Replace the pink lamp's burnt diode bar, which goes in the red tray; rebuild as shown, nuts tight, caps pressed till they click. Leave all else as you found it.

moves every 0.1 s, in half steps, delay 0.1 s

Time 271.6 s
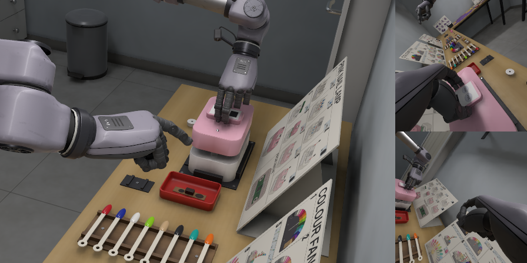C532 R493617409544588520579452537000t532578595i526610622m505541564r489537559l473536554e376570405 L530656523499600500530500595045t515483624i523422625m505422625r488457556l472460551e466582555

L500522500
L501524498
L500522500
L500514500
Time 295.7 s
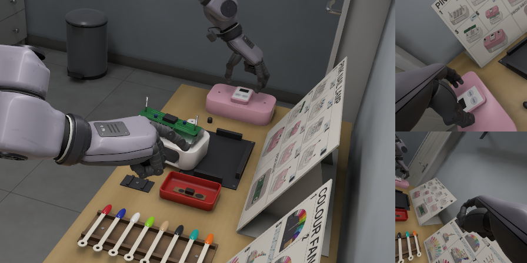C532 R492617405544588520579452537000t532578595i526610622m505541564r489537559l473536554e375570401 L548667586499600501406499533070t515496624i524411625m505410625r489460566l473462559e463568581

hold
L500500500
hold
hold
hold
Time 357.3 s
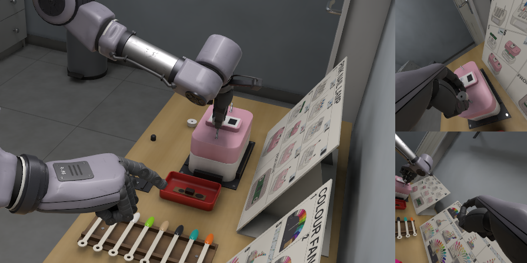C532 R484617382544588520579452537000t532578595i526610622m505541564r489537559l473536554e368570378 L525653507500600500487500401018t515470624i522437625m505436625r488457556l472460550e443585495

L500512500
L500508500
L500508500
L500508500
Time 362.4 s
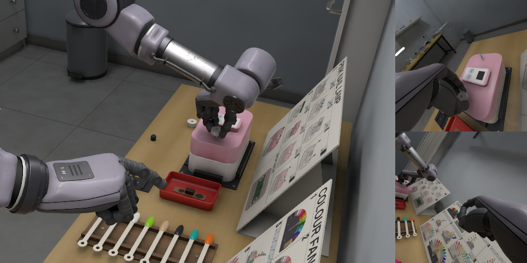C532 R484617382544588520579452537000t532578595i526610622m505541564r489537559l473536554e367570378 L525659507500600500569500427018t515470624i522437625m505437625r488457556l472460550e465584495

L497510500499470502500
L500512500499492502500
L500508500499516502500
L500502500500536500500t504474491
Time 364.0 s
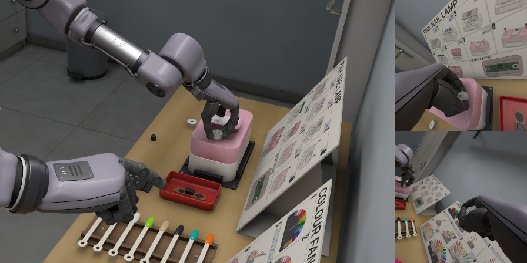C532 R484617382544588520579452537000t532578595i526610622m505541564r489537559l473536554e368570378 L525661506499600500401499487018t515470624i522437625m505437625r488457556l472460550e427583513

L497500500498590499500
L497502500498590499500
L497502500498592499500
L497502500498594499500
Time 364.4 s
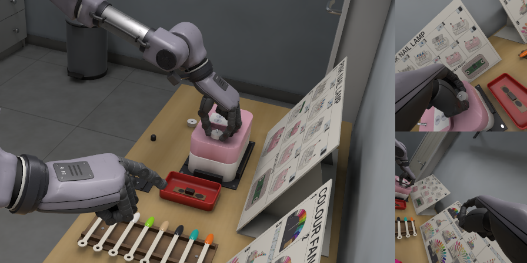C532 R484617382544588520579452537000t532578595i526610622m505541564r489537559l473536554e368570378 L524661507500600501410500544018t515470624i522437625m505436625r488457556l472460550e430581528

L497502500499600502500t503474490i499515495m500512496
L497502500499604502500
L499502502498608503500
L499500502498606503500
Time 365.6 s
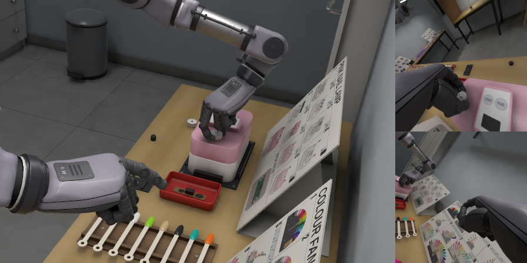C532 R484617382544588520579452537000t532578595i526610622m505541564r489537559l473536554e368570378 L524661507501600499595500530018t515470624i522437626m505436625r488457556l472460550e476581514

L498500499502546501500
L498500499502524501500
Lt502478492m500509496
Li499512496
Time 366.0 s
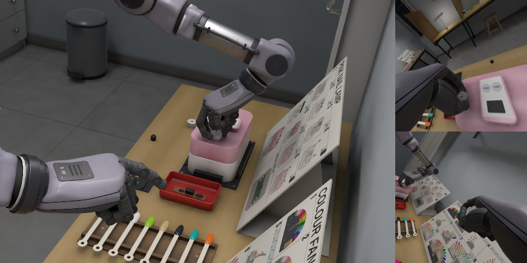C532 R484617382544588520579452537000t532578595i526610622m505541564r489537559l473536554e368570378 L524661507500600499599500515018t515470624i522437626m505437625r488457556l472460550e477581509

Lt502479493
Lt501485495i500509497m500506498
L501502498t500495499i500503499m500502499
Lt500501500i500499500m500499500
L504500498501498498500
L501500498501494498500i500499500m500499500
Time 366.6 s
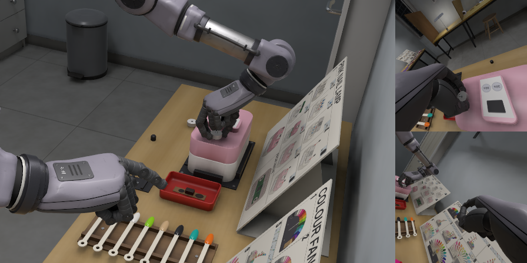C532 R484617382544588520579452537000t532578595i526610622m505541564r489537559l473536554e368570378 L525661507500600500599500515021t515472624i522436626m505435625r488457556l472460550e478581509

L500502500500480500500t500501500m500499500
L500502500500462500500t500503500i500497500m500497500
L500500500500438500500t500507500i501492500m500493500r500501503l500501503
L499500502498416499500t500505500m500495500r500502506l500501504
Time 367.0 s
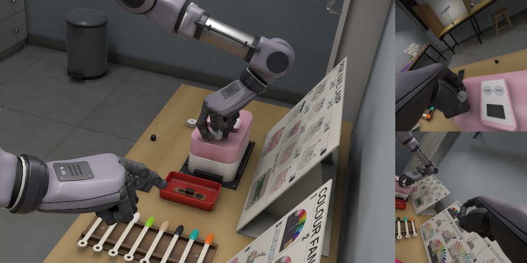C532 R484617382544588520579452537000t532578595i526610622m505541564r489537559l473536554e368570378 L525661507500600501590500543029t515476624i522432626m505431625r488458557l472460551e476581515

L499500504498402499500i500496500r500503507l500501505
L498500503497394500500i500500499r500501505l500501505
L497498500497392500500t500499500i500501500r500500504l500501504
L497498500498394499500l500501503
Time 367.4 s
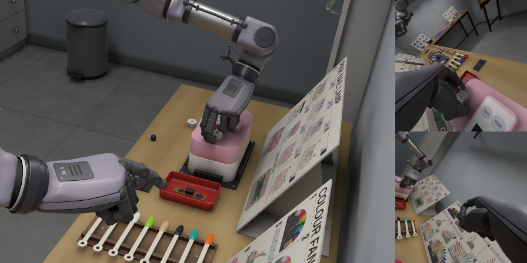C532 R484617382544588520579452537000t532578595i526610622m505541564r489537559l473536554e368569378 L524661507500600501545499589035t515478624i523428625m505429625r489460563l473461557e464580532

L498500499498394499500r500500502
L498500499498392499500
L498500499500394497500
L498500499500392497500
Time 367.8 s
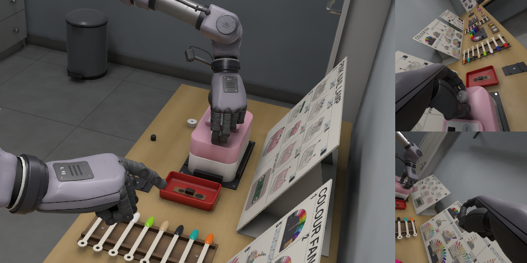C532 R484617382544588520579452537000t532578595i526610622m505541564r489537559l473536554e368569378 L524661507499600501468499595033t515477624i523428626m505429625r489460566l473462559e445578540

L498500499500394497500
L501498498501398496500
L502498497501404496500
L501500496502408497500
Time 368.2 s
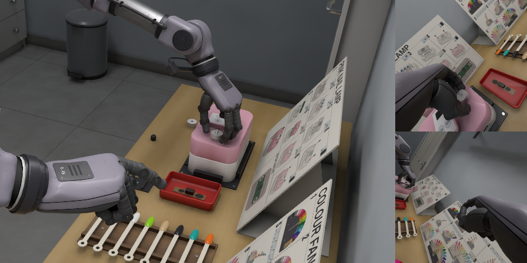C532 R484617382544588520579452537000t532578595i526610622m505541564r489537559l473536554e368570378 L524661507499600499411499545033t515477624i523428626m505429625r489460566l473462559e429581528

L500500497501410498500
L501500496501412498500
L502500497503410500500
L502500497503404500500
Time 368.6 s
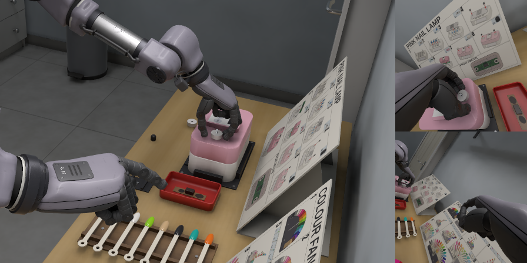C532 R484617382544588520579452537000t532578595i526610622m505541564r489537559l473536554e368570378 L524661507499600498402499480033t515477624i523428626m505429625r489460566l473462559e426583513

L503500500503396500500
L503498500504394501500
L504498498504392501500
L503498500503396500500
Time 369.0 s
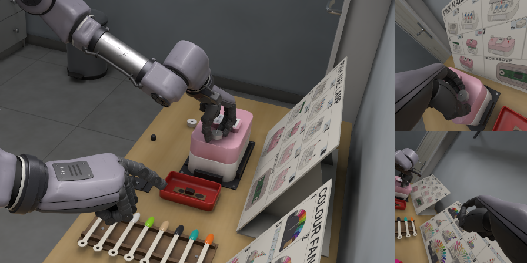C532 R484617382544588520579452537000t532578595i526610622m505541564r489537559l473536554e367570378 L524661507500600498444499417033t515477624i523428626m505429625r489460566l473462559e437585499

L502498501502394501500
L502498501502392504500
L504498501502394504500
L504498501502400504500
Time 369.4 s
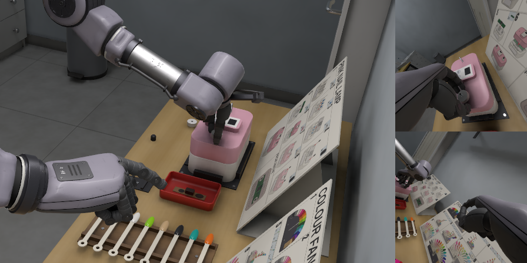C532 R484617382544588520579452537000t532578595i526610622m505541564r489537559l473536554e368570378 L525661507501600499529499404033t515477624i523428626m505429625r489460566l473462559e456585494

L502498501500408503500
L502496501500432503500
L499498502500456503500
L500498500500478503500
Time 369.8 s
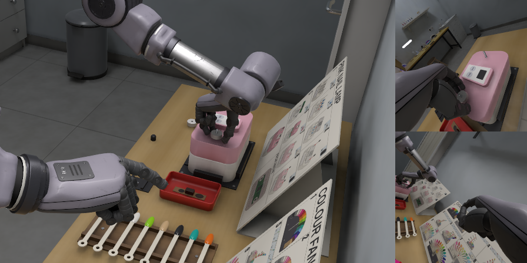C532 R484617382544588520579452537000t532578595i526610622m505541564r489537559l473536554e368570378 L525661507501600500571499429033t515477624i523428626m505429625r489460566l473462559e468583496

hold
hold
L500500500500500500500
Lt500498500i500504500m500502500
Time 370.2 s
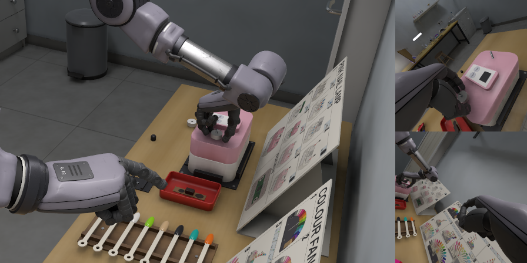C532 R484617382544588520579452537000t532578595i526610622m505541564r489537559l473536554e368570378 L525661507500600500575500434033t515477624i523429626m505429625r489460566l473462559e469583496

Lt500495500i499506500m500505500
L500500500500502500500i499506500
Lt500496500i499506500m500505500
L500500500500502500500t500496500i500505500m500505500
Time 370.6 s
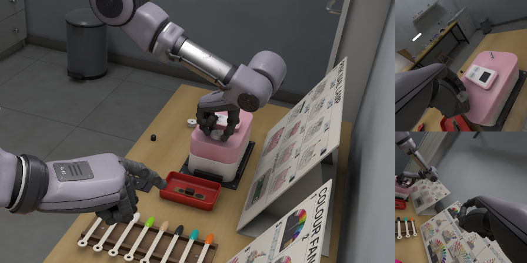C532 R484617382544588520579452537000t532578595i526610622m505541564r489537559l473536554e368570378 L525661507500600500574500433023t515473624i522435626m505434625r489460566l473462559e469583496

Lt500498500i500502499m500505500
L500500500500506500500t500492498i500506498m500503499r500500499
L500500500500520500500t501483495i499510497m500506497r500500497l500500498
L500500497500540500500t502480493i499511497m500507496
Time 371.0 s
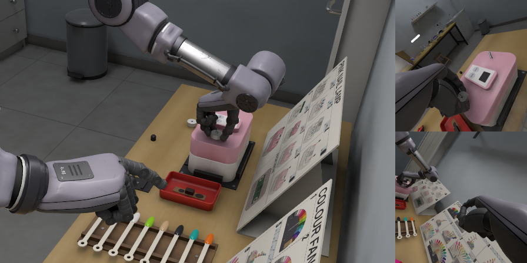C532 R484617382544588520579452537000t532578595i526610622m505541564r489537559l473536554e368570378 L525661507500600500567500425019t515471624i522436626m505437625r489460564l473462558e468583495

L498502499500566500500t502480493i499512496m500509496r500500497l500500498
L498502499498588499500t502479493i499514496m500510496r500500497l500500498
L498500499501598498500t502476492i499515495m500511496l500500498
L498500499501604498500t502473490i499517494m500512495r500500497l500500498
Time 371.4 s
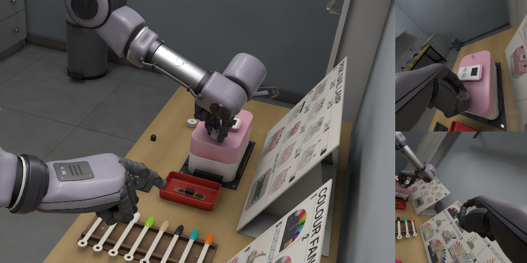C532 R484617382544588520579452537000t532578595i526610622m505541564r489537559l473536554e368570378 L525661507500600500507500400018t516470624i522437626m505437625r489460561l473462555e453585494

L498500499500606500500l500500498
L496500499498608499500r500499497l500499498
L496500499500608497500l500499498
L496500499500606497500
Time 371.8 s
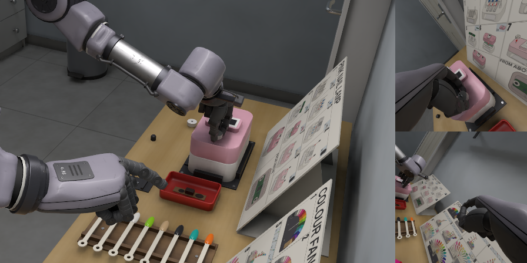C532 R484617382544588520579452537000t532578595i526610622m505541564r489537559l473536554e368570378 L525661507499600500442500419018t515470624i522437626m505437625r488459558l473461553e435585501

L497500500498608499500r500499498l500499498
L497500500498606499500
L497500500498598499500t503474490i499516495r500499499
L498500503498594499500
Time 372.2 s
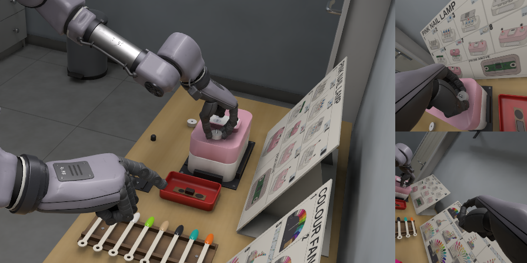C532 R484617382544588520579452537000t532578595i526610622m505541564r489537559l473536554e368569378 L524661507499600501402499482018t515470624i522437626m505437625r488458556l472460551e426583514

L498500503498590499500t503475491i499515495m500511495r500499500
L499500502498590499500
L499500502497592500500t502477492l500499500
L500500503499598502500m500510496
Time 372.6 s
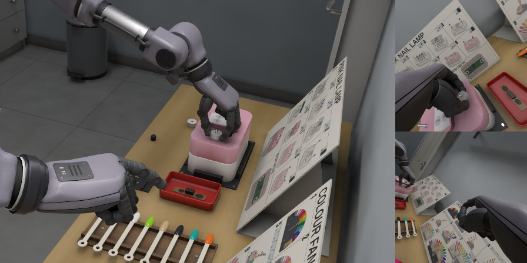C532 R484617382544588520579452537000t532578595i526610622m505541564r489537559l473536554e368570378 L524661507500600501412500548018t516470624i522437626m505437625r488457556l472460551e430580530

L500500503499602502500i499514495
L500500503499604502500t501477492
L500500503499606502500
L500500503498608503500
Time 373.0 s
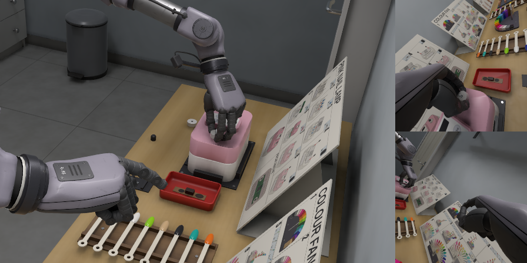C532 R484617382544588520579452537000t532578595i526610622m505541564r489537559l473536554e368570378 L524661507501600501470499595018t515470624i522437626m505437625r488457556l472459551e447578540

L502500501498608503500t502475491i499515495m500511495
L502500501499608502500
L502500501499606502500
L502500501500606503500
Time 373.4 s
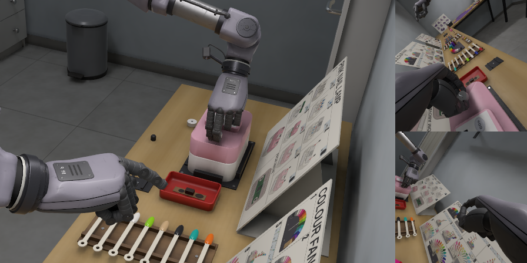C532 R484617382544588520579452537000t532578595i526610622m505541564r489537559l473536554e368570378 L524661507501600500556500583018t515470624i522437626m505437625r488457556l472459551e465580530

L503500500500606503500
L503500500502602501500
L501500498502590501500
L501500498503566502500
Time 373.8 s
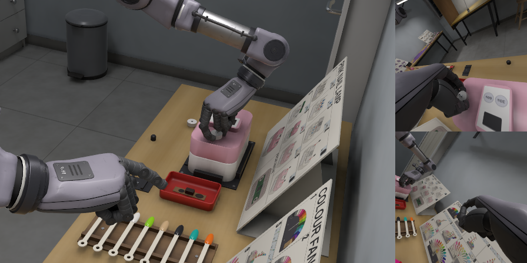C532 R484617382544588520579452537000t532578595i526610622m505541564r489537559l473536554e368570378 L525661507501600499594499534018t515470624i522437626m505437625r488457556l472459551e476581514

L501500498502544501500
L501500498502520501500
hold
Lt502480493i499513496m500508497
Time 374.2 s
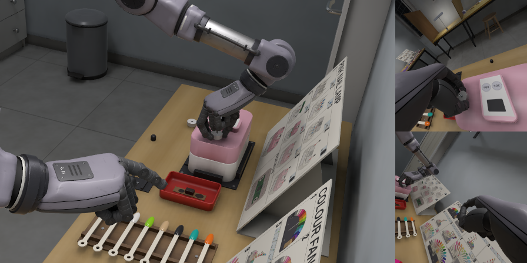C532 R484617382544588520579452537000t532578595i526610622m505541564r489537559l473536554e368570378 L525661507500600500599500515018t515470624i522437626m505437625r488457556l472459551e478581509

Lt501482494i499511496m500507497
Lt501489497i499507498m500504498
Lt500498500i500501500m500501500
Lt500501500i500499500m500500499
Lm500499500
L500500500500492500500
L500500500500476500500t500501500i500499500m500499500
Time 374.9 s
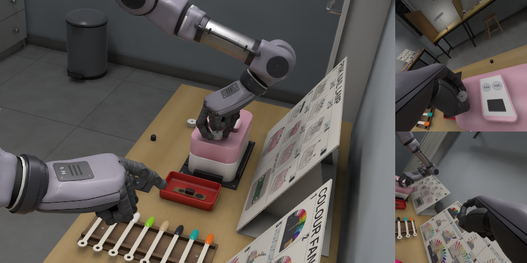C532 R484617382544588520579452537000t532578595i526610622m505541564r489537559l473536554e368570378 L525661507500600500598500517022t515472624i522435626m505435625r488457556l472459551e478581509

L499500502500456500500t500504500i500496500m500496500
L499500502500432500500t500507500i501492500m500493500r500502504l500502503
L499500502498412499500t500505500i501494500m500495501r500501505l500501504
L499500502498400499500t500502500i500498500r500501505l500501504
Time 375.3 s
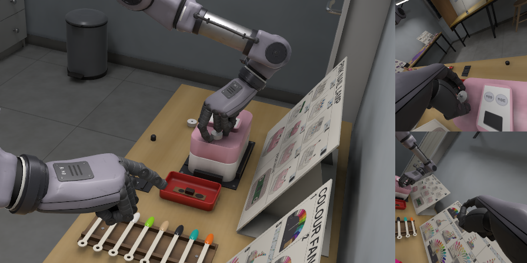C532 R484617382544588520579452537000t532578595i526610622m505541564r489537559l473536554e368569378 L525661507500600501580499561034t515478624i523428626m505429625r488458559l473461554e474581520

L497500500497396500500r500501505l500501504
L497500500497394500500r500501505l500501504
L497500500498394499500r500501504l500501503
L497500500498392499500
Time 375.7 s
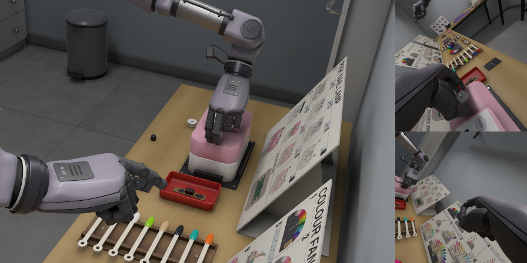C532 R484617382544588520579452537000t532578595i526610622m505541564r489537559l473536554e368569378 L524661507499600501513499599034t515478624i523428626m505429626r489459565l473462559e458579536

L498500499498394499500
L498498499500392497500
L498498496500396497500
L500500497500396497500
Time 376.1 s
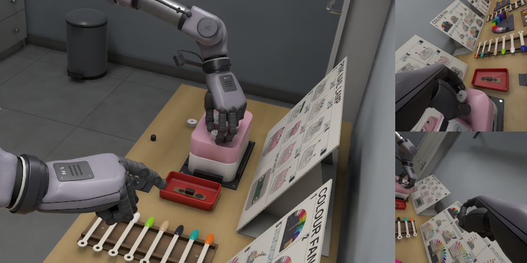C532 R484617382544588520579452537000t532578595i526610622m505541564r489537559l473536554e368570378 L524661507498600500438499579034t515478624i523428626m505429626r489460566l473462559e439579538

L501500498501400496500
L500500497501402496500
L498500496501408498500
L501500496503412500500
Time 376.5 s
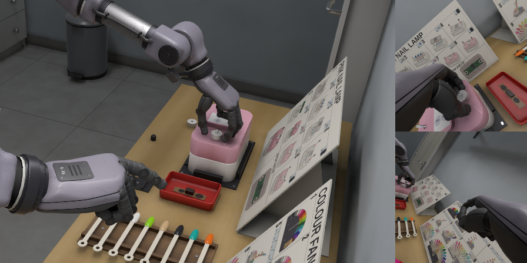C532 R484617382544588520579452537000t532578595i526610622m505541564r489537559l473536554e368570378 L524661507499600499400499510034t515478624i523428626m505429626r489460566l473462559e427581523

L502498497504412498500
L502500497504408498500
L501500498503402500500
L504500498501394498500
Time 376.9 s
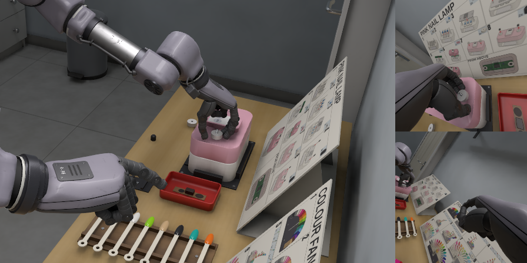C532 R484617382544588520579452537000t532578595i526610622m505541564r489537559l473536554e367570378 L524661507499600499418499443034t515478624i523428626m505429626r489460566l473462559e428583508

L504500498503394500500
L503498500503392500500
L503498500502394501500
L502498501503392502500
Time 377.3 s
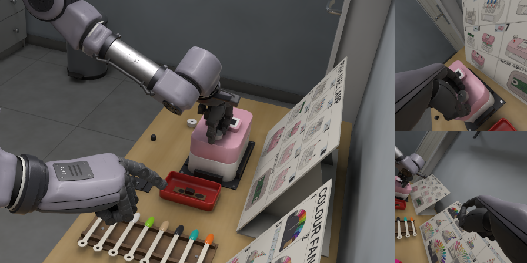C532 R484617382544588520579452537000t532578595i526610622m505541564r489537559l473536554e367570378 L524661507501600498474499403034t515478624i523428626m505429626r489460566l473462559e442585497

L503498500502392504500
L503498500500396503500
L502498501500400503500
L500498503502414504500
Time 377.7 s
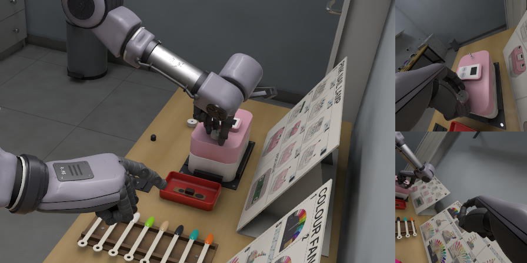C532 R484617382544588520579452537000t532578595i526610622m505541564r489537559l473536554e368570378 L525661507501600499550498413034t515478624i523428626m505429626r489460566l473462559e461584494

L502498501502438504500
L500498500500460503500
L500498500499482502500
hold
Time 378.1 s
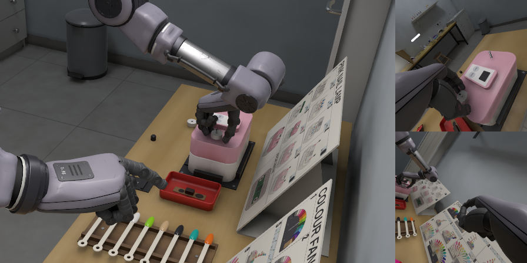C532 R484617382544588520579452537000t532578595i526610622m505541564r489537559l473536554e368570378 L525661507500600500575500434034t515478624i523428626m505429626r489460566l473462559e469583496

hold
Lt500498500i500503500m500503500
L500500500500502500500t500495500i499506500m500506500
Lt500492500i499507500m500506500
L500500500500502500500t500495500i499507499m500506499
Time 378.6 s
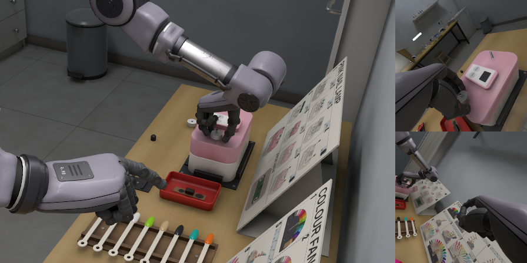C532 R484617382544588520579452537000t532578595i526610622m505541564r489537559l473536554e368570378 L525661507500600500575500433024t515474624i522434626m505434626r489460566l473462559e469583496

Lt500496500i500502499m500504499
L500500500500504500500t500495499i500505499
L501500498500518500500t501484495i499509497m500507497r500500498l500500498
L501500498500536500500t503474491i499515496m500512495r500500497
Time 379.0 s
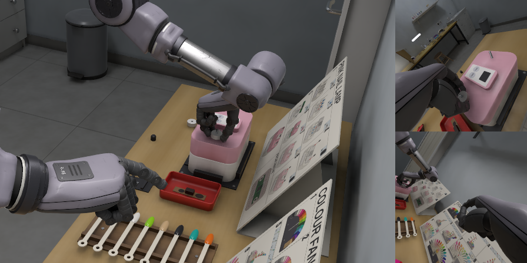C532 R484617382544588520579452537000t532578595i526610622m505541564r489537559l473536554e368570378 L525661507500600500570500429020t515471624i522435626m505437625r489460565l473462559e468583495

L498500499500562500500t503473490i499516495m500513494r500500497l500500497
L498500499500584500500i499517495r500500497
L498500499501598498500m500513495r500500497l500500498
L498500499500606497500r500500497l500500498
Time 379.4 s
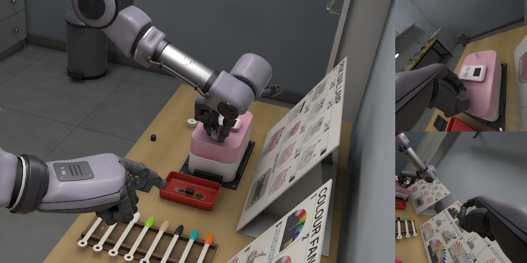C532 R484617382544588520579452537000t532578595i526610622m505541564r489537559l473536554e368570378 L525661507500600500520500402018t516470624i522436626m505438625r489460561l473462556e454585494

L498500499498604499500t502473490r500500497l500500498
L497500500501606498500t502475490r500499497l500499498
L497500500500608497500t501476491i499515495m500511495l500499498
L497500500498608499500t501478492i499514495m500510495r500499498l500499498
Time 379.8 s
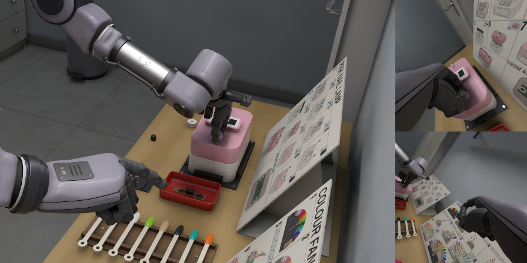C532 R484617382544588520579452537000t532578595i526610622m505541564r489537559l473536554e368570378 L525661507499600500444500417018t516470624i522436626m505438625r488459558l473461553e435585500

L497502500498606499500t501480493i499513496m500510496r500499498
L497502500498606499500m500509496r500499499l500499499
L496500499498598499500t501479493m500510496r500499499
L496500499498592499500t501478492i499514495l500499499
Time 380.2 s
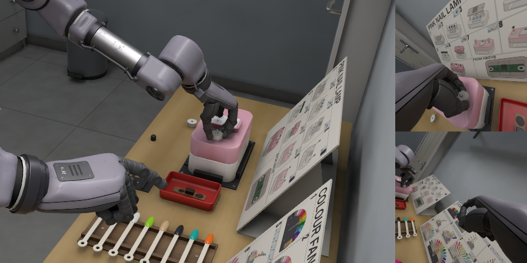C532 R484617382544588520579452537000t532578595i526610622m505541564r489537559l473536554e368569378 L525661507499600501404499472018t516470624i522436626m505438625r488458556l472460551e426583514

L497500500498588499500
L499500502497588500500
L499500502497592500500t502475491i499515495m500512495
L499500502497594500500t503474490i499516495m500513494
